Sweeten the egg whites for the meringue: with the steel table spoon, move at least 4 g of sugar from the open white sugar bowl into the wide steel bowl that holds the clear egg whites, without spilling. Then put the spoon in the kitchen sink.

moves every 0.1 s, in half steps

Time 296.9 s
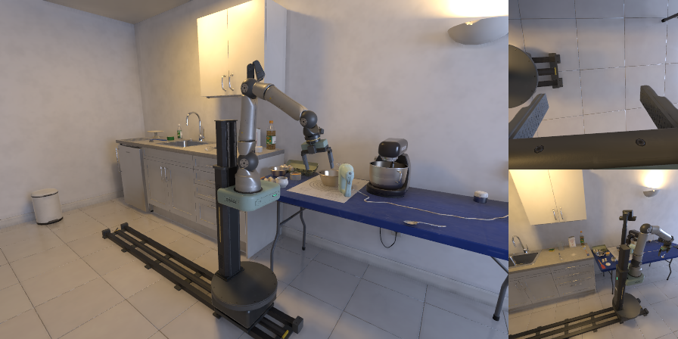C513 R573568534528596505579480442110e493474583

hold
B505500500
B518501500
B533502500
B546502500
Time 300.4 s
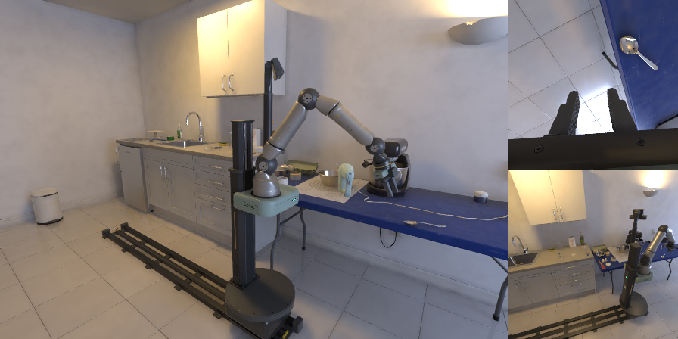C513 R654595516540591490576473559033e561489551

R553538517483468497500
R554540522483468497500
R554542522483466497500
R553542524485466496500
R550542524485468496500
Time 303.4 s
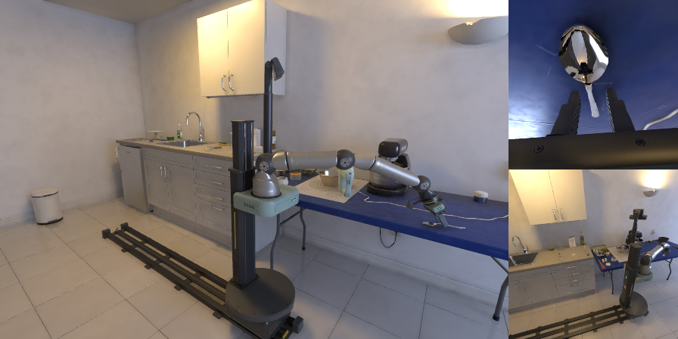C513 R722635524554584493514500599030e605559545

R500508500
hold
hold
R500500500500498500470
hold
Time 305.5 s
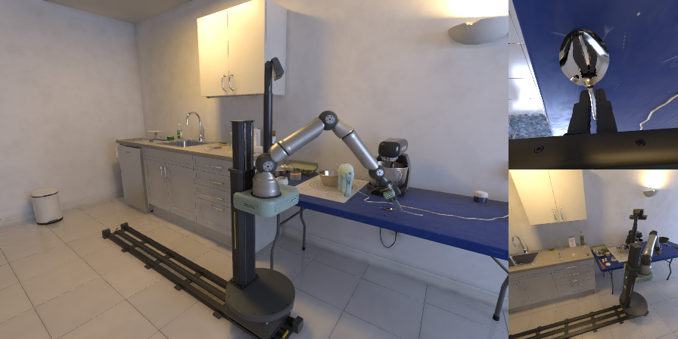C513 R682627549553583481545492589006e591514574

R419502558504520499500
R417500556503520498500
R417500556502522499500
R417500556503522501500
R417500556504522499500
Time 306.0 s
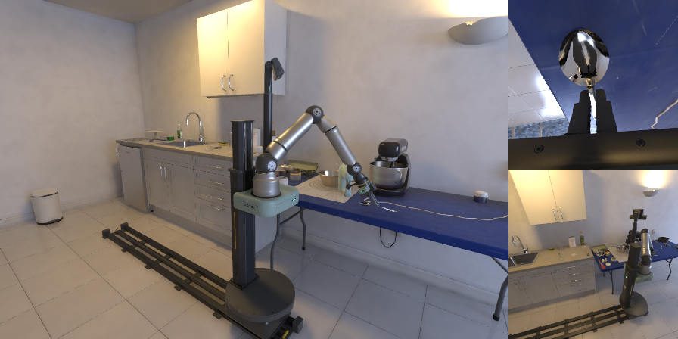C513 R659627564549583474562488578006e579508599

R419502555504520499500
R427510550503518498500
R442516539502514499500
R469524521500508500500
R490530507
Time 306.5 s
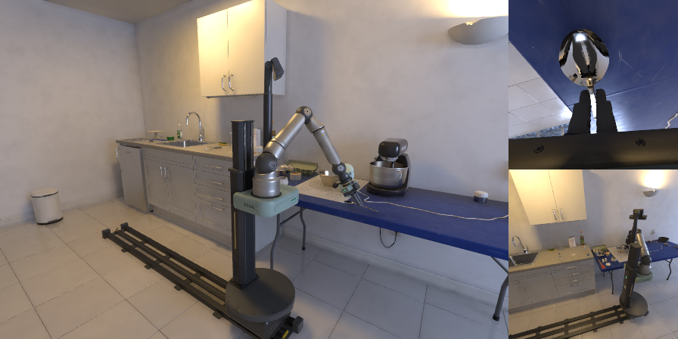C513 R644631574547583469571486569006e569508616

R500528500501500502500
R500520500
R500510500
hold
R500500500
hold
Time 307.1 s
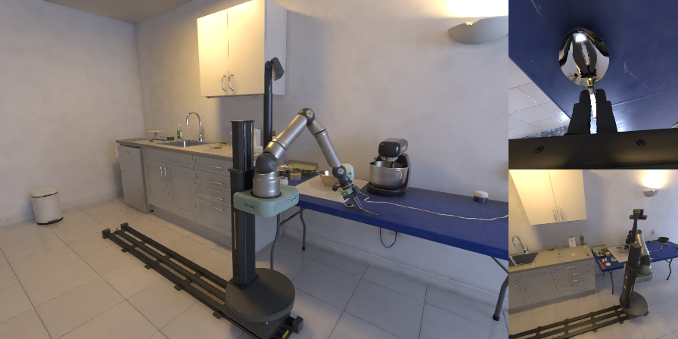C513 R644635574546583470571486569006e572511616

R500500500500500500523
hold
hold
hold
hold
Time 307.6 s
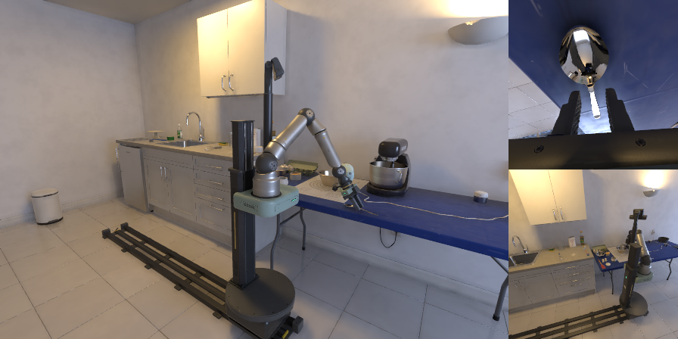C513 R644635574546583470571486569029e572511616

R502502499502500506500
R505504494502498513500
R509506489501496523500
R512506489504496531500
R508506490511498531500
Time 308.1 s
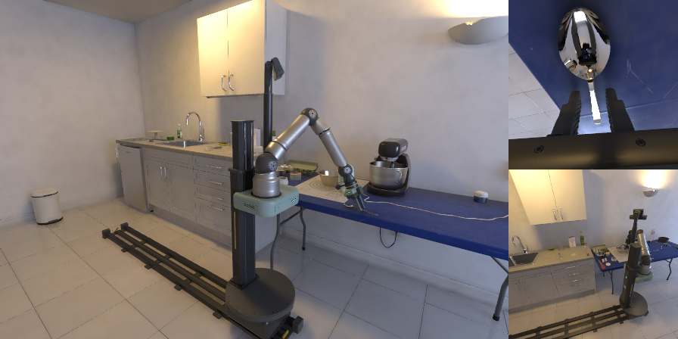C513 R646636572533590472571496570029e576511610

R503504493519498531500
R502502499524498527500
R501502502525500526500
R498500501528500527500
R497500502528500527500
